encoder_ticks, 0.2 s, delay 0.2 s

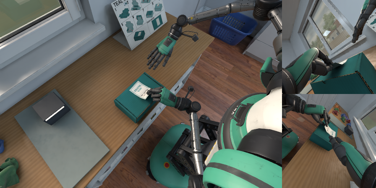R joints 106 54 -125 89 -39 48 101, 488 -201 894, 0 4 -100, 10 99 4, 30, tips 55 104 74, 27 143 97, 4 154 102, -18 145 98, -40 122 85. L joints -3 2 -54 99 80 74 -89, 420 7 887, 81 28 -52, -48 -21 -85, 0, tips 14 -39 124, 23 -49 125, 6 -53 125, -10 -43 56, -22 -42 51. Torso joints 283. Base. Camera 248 317 1545, 27 -37 -89, -77 -64 3
3251,2665,627,3064,1605,2590,3203,30,55,104,74,27,143,97,4,154,102,-18,145,98,-40,122,85,2017,2073,1439,3178,2959,2888,1031,0,14,-39,124,23,-49,125,6,-53,125,-10,-43,56,-22,-42,51,283,0,0,2048

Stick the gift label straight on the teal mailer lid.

3251,2665,627,3063,1605,2590,3203,30,55,104,74,27,143,97,4,153,102,-18,145,98,-40,123,85,2009,2102,1436,3205,2971,2859,1033,1,15,-49,120,22,-44,123,6,-49,123,-10,-44,55,-21,-41,51,283,0,0,2048
